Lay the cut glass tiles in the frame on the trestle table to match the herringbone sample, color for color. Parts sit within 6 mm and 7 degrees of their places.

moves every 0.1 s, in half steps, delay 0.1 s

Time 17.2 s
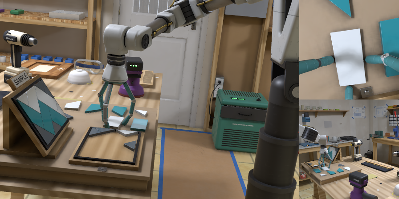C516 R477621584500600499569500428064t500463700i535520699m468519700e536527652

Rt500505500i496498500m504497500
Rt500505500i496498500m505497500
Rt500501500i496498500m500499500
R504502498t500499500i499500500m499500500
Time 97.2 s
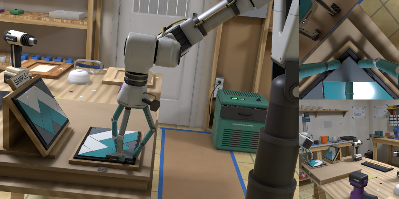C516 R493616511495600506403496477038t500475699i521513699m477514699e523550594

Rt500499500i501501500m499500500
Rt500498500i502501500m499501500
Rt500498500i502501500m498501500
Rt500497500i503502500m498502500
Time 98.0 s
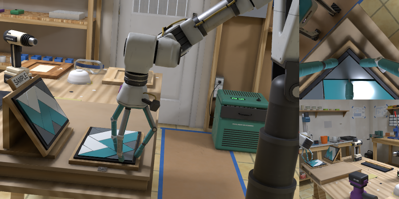C516 R493616511495600506403496477048t500470699i525515699m473516699e523550594

Rt500501500i502502501
Ri500500501
Ri499499500
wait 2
R501486499t500493500i505503500m494503500
R501470499t500488500i511506500m487506499
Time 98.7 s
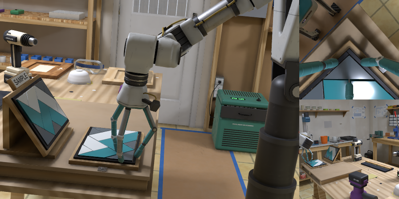C516 R493616511495600506403496477052t500469699i528516699m471517699e523550594

R501448499t500484500i514508500m485508500
R501430499499500499500t500483500i515508500m486508500e472462507
R504410501t500483500i514508500m487508500e450426520
R507390504496500496500t500486500i512507500m489507500e435390530
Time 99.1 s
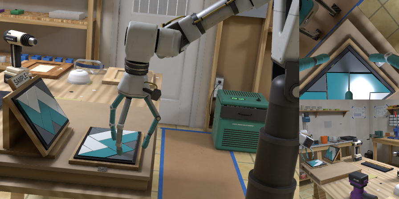C516 R493605511495600505403496477096t500446699i546527699m452528699e519544595

R510378509497500495500m494504500e433366536
R518376513495500493500e444370538
R528392523495500493500e460384545
R540416530495500493500i501500500e477414552
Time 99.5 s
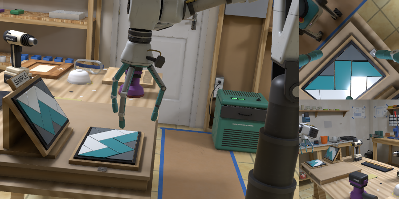C516 R495585513498600502403498477111t500438699i553531699m446531699e509523602

R544448537
R543476533498500496500
R529492521
R516498509
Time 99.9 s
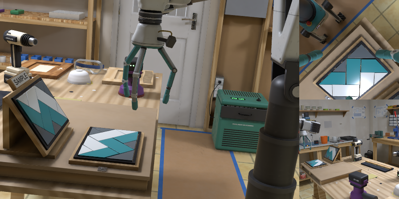C516 R502579519500600500403500477111t500438699i554531699m446531699e509517609

hold
hold
R501498499
hold
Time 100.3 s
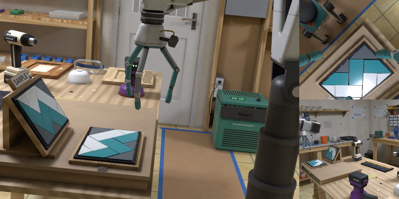C516 R503579519500600501403500477111t500438699i554531699m446531699e509517609

hold
hold
hold
hold
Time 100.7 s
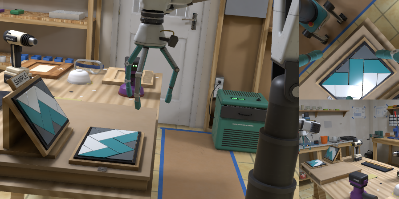C516 R502579519500600501403500477111t500438699i554531699m446531699e509517609

done
